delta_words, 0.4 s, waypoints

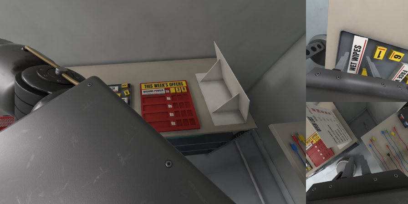R 596 250 152, 3 96 29, 96 6 -28, 20. L -477 674 285, 0 100 0, -14 0 99, 48. Base. Head 44 58. Camera 720, 0 85 53, 100 0 0

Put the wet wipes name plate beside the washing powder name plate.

R right 0 L down 22 near 1 B500500500 E499500
